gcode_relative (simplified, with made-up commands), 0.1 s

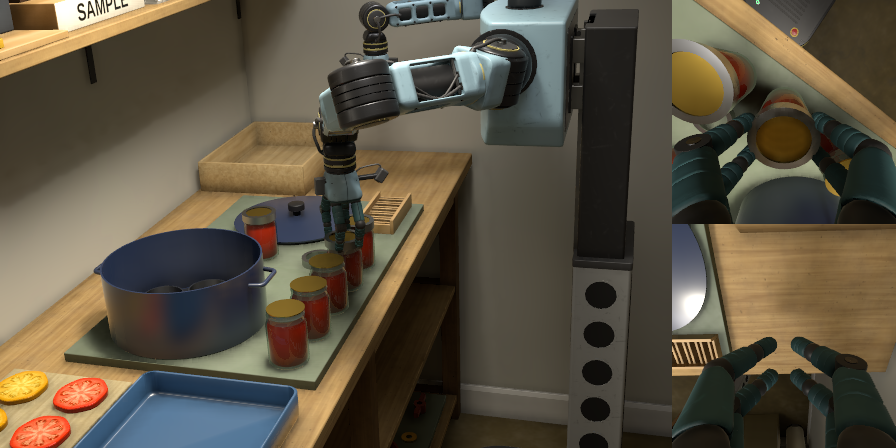R 448 -395 208, 0 0 -100, -1 -100 0, 13, tips 19 -14 131, 19 14 131, -19 14 131, -19 -14 131. L 358 208 119, 2 0 -100, -56 83 -1, 51, tips 20 33 130, 19 -35 131, -19 -35 131, -19 34 131. Base. Camera -148 1719 777, 30 -88 -37, -95 -30 -6

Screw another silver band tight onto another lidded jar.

T1 G91 G1 X0.0 Y0.0 Z0.0 A0.0 B0.0 C0.0 S12.3
T2 G91 G1 X0.1 Y0.1 Z-0.3 A0.0 B0.1 C-11.7 S36.2
